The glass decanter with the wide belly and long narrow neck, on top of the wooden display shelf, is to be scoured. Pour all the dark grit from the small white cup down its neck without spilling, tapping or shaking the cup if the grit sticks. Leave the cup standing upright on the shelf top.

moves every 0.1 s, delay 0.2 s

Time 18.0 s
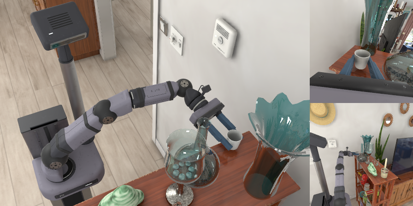C546 R576724419564526428425501434048e457717449

R500505500
hold
hold
R500500500500500500530
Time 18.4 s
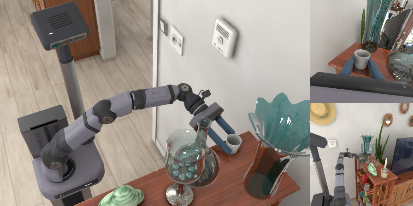C546 R576729419564526428425501434048e457716449

hold
hold
hold
R497499503500500500514
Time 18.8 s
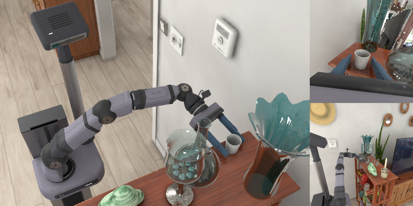C546 R576729419564526428425501434078e457716449

R493497508
R487493515
R480489522
R477487526
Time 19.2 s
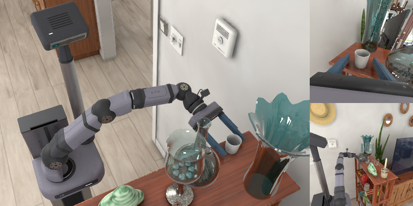C546 R574728421564526428425501434092e456715449

R476484527
R479485524
R483487519
R489492512
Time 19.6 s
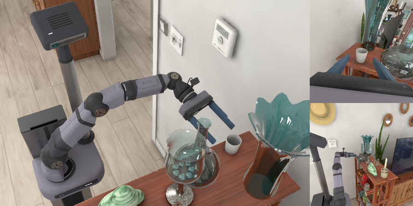C546 R565723431565526428425501433092e449710453

hold
hold
hold
R500500500
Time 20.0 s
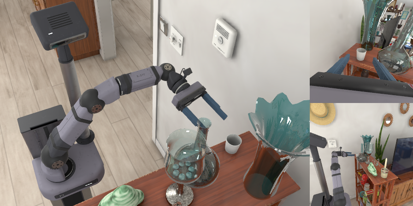C546 R560719437564526428425501433092e446708454

hold
hold
hold
hold
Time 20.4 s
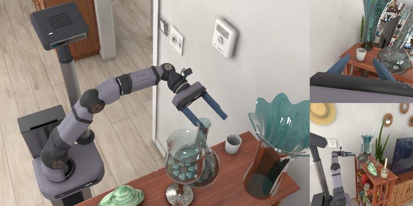C546 R560719437564526428425501434092e446708454

hold
hold
hold
hold
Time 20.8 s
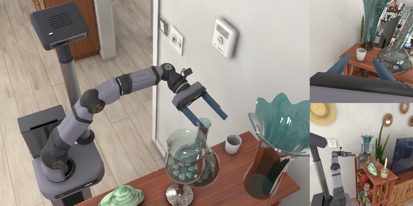C546 R560719437564526428425501434092e446708454

done
